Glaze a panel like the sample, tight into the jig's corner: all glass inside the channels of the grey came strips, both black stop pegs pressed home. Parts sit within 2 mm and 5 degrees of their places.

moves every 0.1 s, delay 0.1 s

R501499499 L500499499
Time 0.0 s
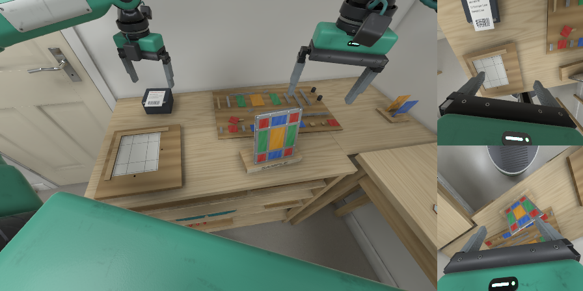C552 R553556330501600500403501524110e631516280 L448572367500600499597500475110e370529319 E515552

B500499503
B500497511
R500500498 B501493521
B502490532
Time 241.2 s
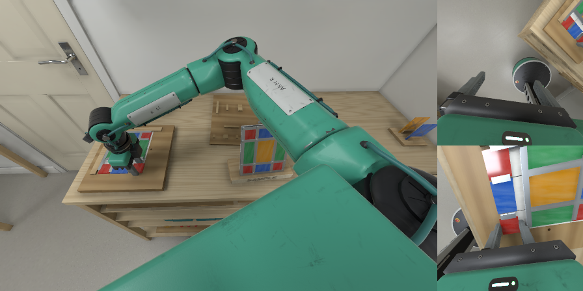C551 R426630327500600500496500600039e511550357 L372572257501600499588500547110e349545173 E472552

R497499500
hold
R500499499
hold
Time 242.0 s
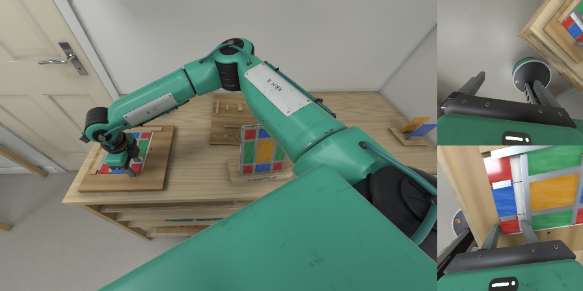C551 R424630327500600500496500600049e510551356 L372572257501600499588500547110e349545173 E472552

hold
hold
hold
hold
hold
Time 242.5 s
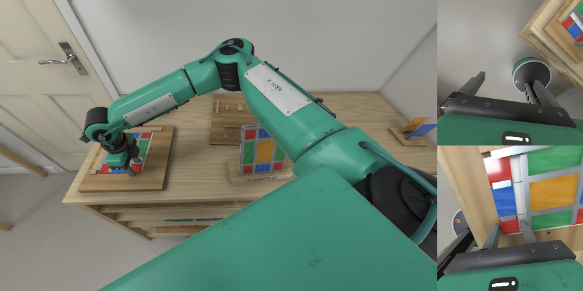C551 R424630327500600500496500600045e510551356 L372572257501600499588500547110e349545173 E472552

hold
R502488499
R503478500
R510473504500497501500
R520475509500494500500
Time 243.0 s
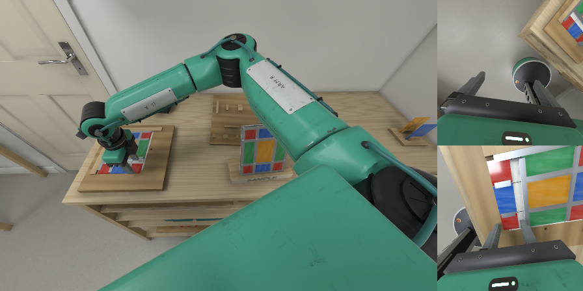C551 R425624328500600500494500600045e512547357 L372572257501600499588500547110e349545173 E472552

R532475515500491500500
R541476518500489500500
R548482521500489500500
R551488522500489500500
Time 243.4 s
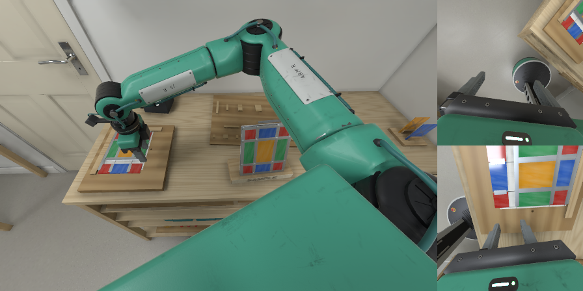C551 R438615334500600500482500598045e524542361 L372572258501600499588500547110e349545173 E472552

R553494524500489500500e553494508
R553498523500489499500
R552500523500489499500
R552499524500489500500
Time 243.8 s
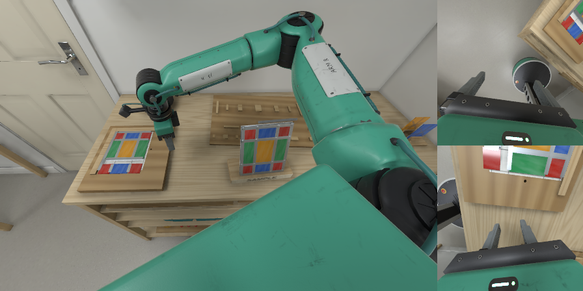C551 R459613344500600500466499594045e546540364 L372572257501600499588500547110e348545173 E472552

R553499524500490500500
R553499524500490499500
R553500523500489499500e552502490
R553500523500489499500e552502487
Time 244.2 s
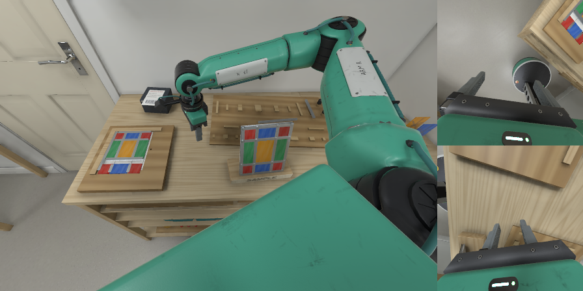C551 R483613355500600500450500587045e576542362 L372572257501600499588500547110e348545173 E472552

R553500523500489500500e551504484
R553499523500489500500
R552499523500489499500
R552499524500489499500
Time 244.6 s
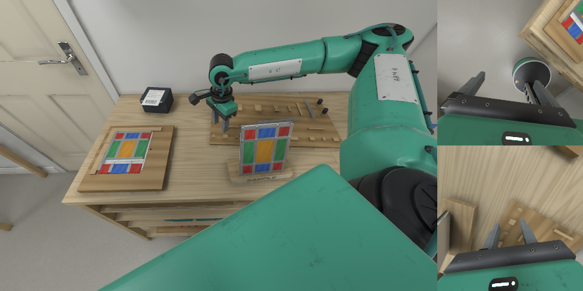C551 R502613364499600500439500579045e592543356 L372572257501600499588500547110e348545173 E472552

R552500524500489499500
R552500523500490500500
R552499523500490500500e535505475
R553499523501489499500e530504476
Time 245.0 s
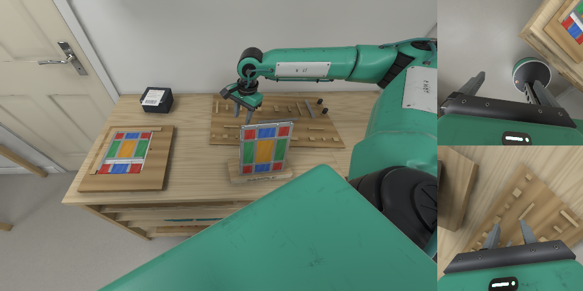C551 R524613374499600499427500568045e610547346 L372572257501600499588500547110e348545173 E472552

R552499523501489499500e528505476
R552500523500489500500
R552499523500489500500
R552499523500489499500
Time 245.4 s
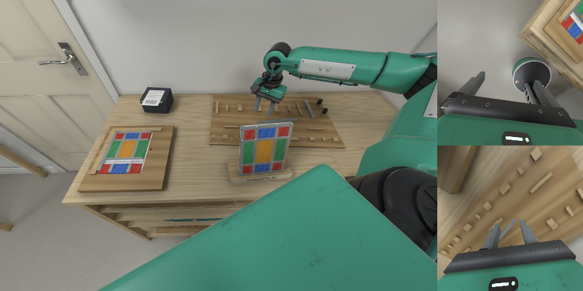C551 R545613385499600499417500556045e623550336 L372572258501600499588500547110e348545173 E472552

R552499523500489499500
R552500523501489499500
R552500523501489500500
R552499523500489500500
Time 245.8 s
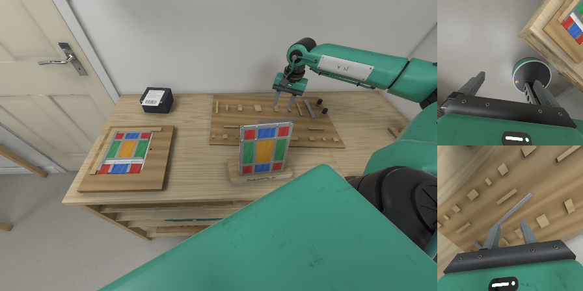C551 R567613395500600500409500542045e631553327 L372572258501600499588500547110e348545173 E472552

R551499523500489499500
R551501523501489499500
R550506522501489499500
R549509521500489499500
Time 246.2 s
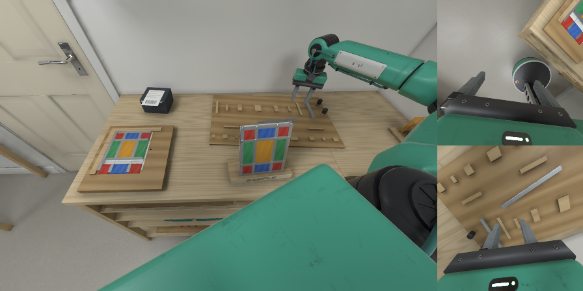C551 R588614405499600500404500526045e634554323 L372572258501600499588500547110e348545173 E472552

R542511518500489500500
R534512515501489500500
R523509510501489499500
R514505506500490499500
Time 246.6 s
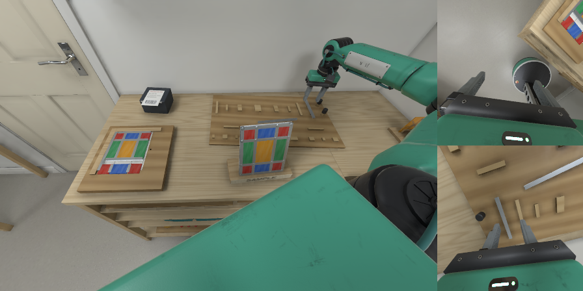C551 R605619413499600500401499511045e633555323 L371572258501600499588500547110e348545173 E472552

R506501502500494499500
hold
R500499499501499500500
hold
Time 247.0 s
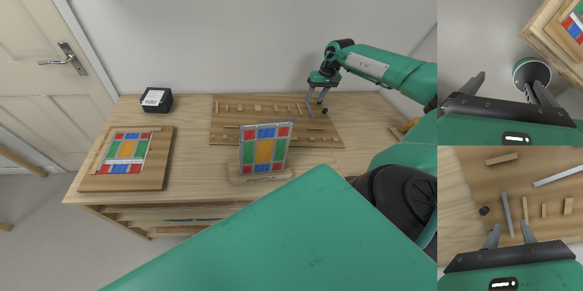C551 R607620414500600499400500503045e633555324 L372572258501600499588500547110e348545173 E472552

hold
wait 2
R498498499
hold
hold
